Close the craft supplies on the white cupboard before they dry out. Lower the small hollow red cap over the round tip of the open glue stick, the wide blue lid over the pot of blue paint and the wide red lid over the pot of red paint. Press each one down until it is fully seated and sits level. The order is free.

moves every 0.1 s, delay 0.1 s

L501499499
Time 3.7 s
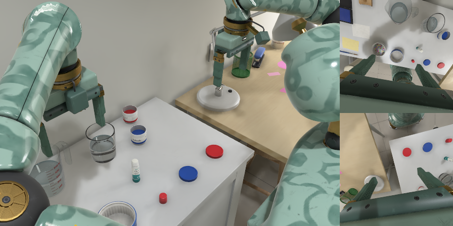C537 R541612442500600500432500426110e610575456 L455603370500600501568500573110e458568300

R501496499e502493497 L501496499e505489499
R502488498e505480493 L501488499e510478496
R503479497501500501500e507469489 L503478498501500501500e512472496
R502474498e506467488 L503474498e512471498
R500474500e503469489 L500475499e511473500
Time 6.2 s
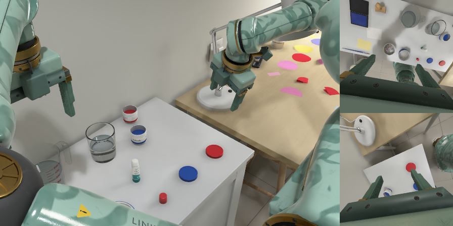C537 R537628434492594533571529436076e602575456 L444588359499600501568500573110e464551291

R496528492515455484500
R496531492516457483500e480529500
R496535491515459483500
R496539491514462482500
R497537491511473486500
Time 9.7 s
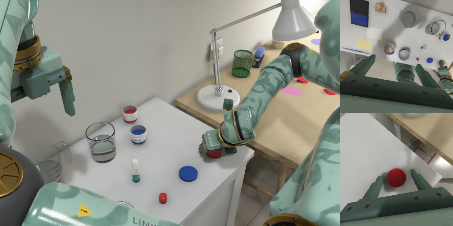C537 R533665427486584553597500526076e587605452 L445588359499600501568500573110e464551291

R501505499
R501504500
R500499500
hold
hold
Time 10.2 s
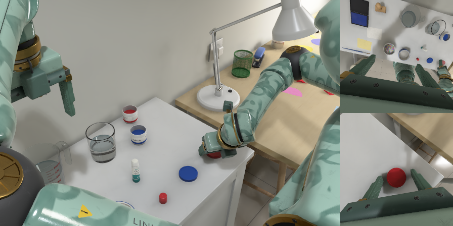C537 R533666427486584553597500526076e588606452 L445588359499600501568500573110e464551291

hold
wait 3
R501499500500500500460
R501499499500500500460
R500499499500500500460
R500499500500500500490
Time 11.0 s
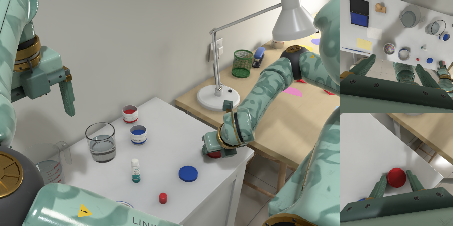C537 R533666426486584552597500526052e587606452 L445588359499600501568500573110e464551291

R501499500500500500490
R501499500500500500490
hold
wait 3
R500495499
R500488500
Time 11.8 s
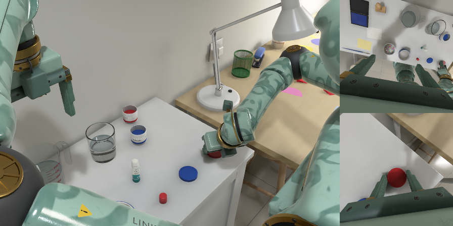C537 R534665427486584552597500526052e587605452 L445588359499600501568500573110e464551291

R497477502
R491469504
R479468510501496501500
R467472518503492502500
R459481523504489502500
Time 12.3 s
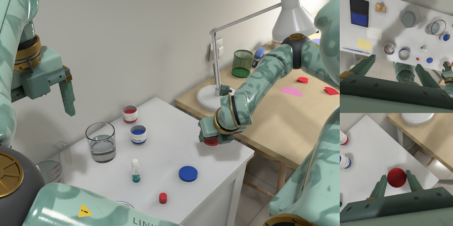C537 R527651430483583553595500530052e586597453 L445588359499600501568500573110e464551291

R455489524505487503500
R454495524506485504500
R453497524506484504500
R453499525505484504500
R453500524505484504500
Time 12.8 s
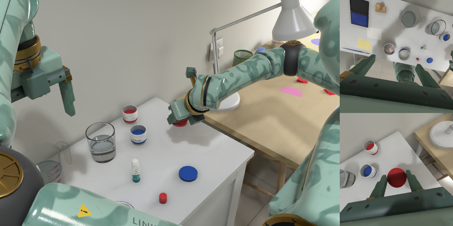C537 R501647443466578553585501553052e583604451 L445588359499600501568500573110e464551291

R455501523505486503500
R459501521505489503500
R467503517503492503500
R475504513502495502500
R484503508
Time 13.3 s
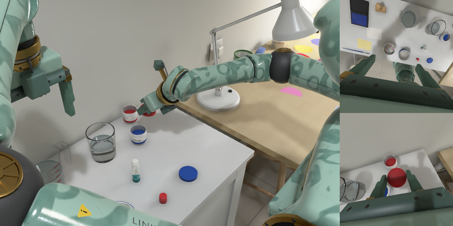C537 R479648455452572550572500569052e575606446 L445588359499600501568500573110e464551291

R491503504
R496502502
R499501501
R500500500
hold
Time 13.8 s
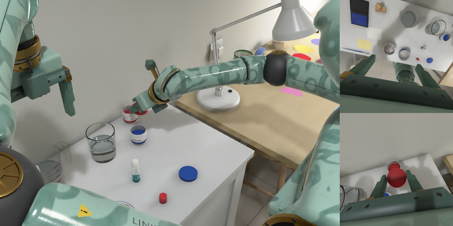C537 R475649457451572550571500570052e573607445 L445588359499600501568500573110e464551291

hold
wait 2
R497500502
R493502505
R488503508
R485505509
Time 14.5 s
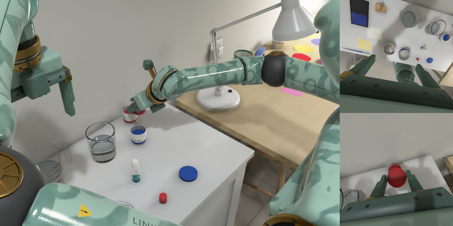C537 R472650459451572550571500570052e571607443 L445588359499600501568500573110e464551291

R487505509500499500500
R490505507
R494503505
R497502503
R499502501
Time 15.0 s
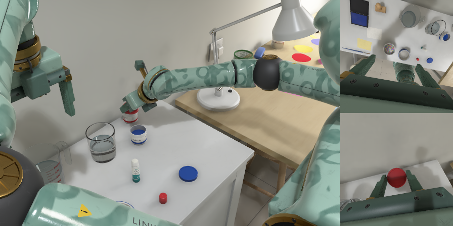C537 R467653463451572549571500571052e567607440 L445588359499600501568500573110e464551291

R500503500
R500502500
R499500501
R498499502
R498499502
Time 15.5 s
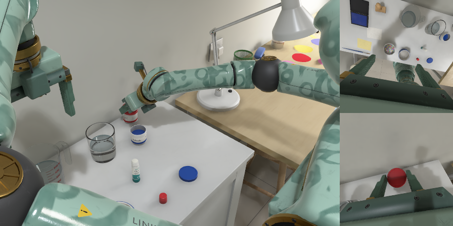C537 R466654463451572549571500571052e566608439 L445588359499600501568500573110e464551291

R499499502
R499499501
R499500501498500498500
R499500501497500497500
R500500500496500496500
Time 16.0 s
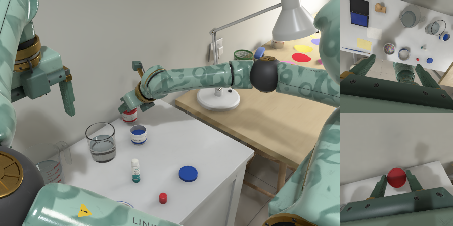C537 R465654464453575547571500571052e564607438 L445588359499600501568500573110e464551291

R500501500496500496500
R500501501497500497500
R499501501499500499514
hold
R500500501
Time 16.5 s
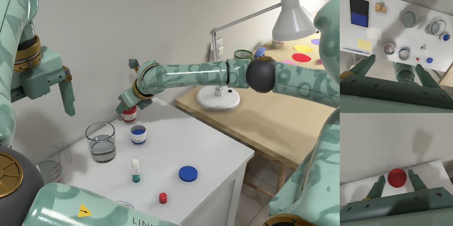C537 R465655465456578544571500571066e562606436 L445588359499600501568500573110e464551291

hold
R500499500
hold
R500499500
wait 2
R500496500
R500493500
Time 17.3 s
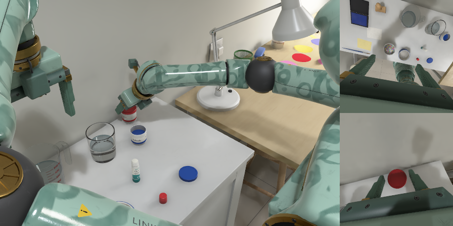C537 R465654465456578544571500571066e561606436 L445588359499600501568500573110e464551291

R501494500
R501495500
hold
hold
R500499500500500500460
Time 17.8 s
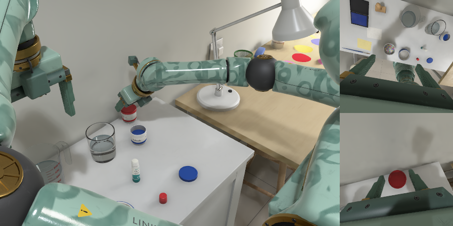C537 R465652465456578544571500571066e561605436 L445588359499600501568500573110e464551291

R500499500500500500460
R500499499500500500466
hold
R501500500
R501502500
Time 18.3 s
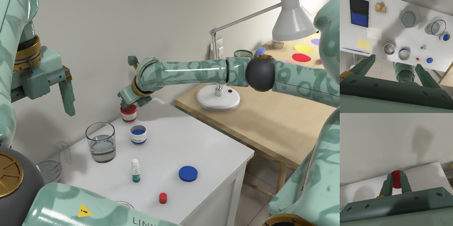C537 R465653465456578544571500571020e561605436 L445588359499600501568500573110e464551291

R501505500
R500506500
R501508499
R501510499
R501512500
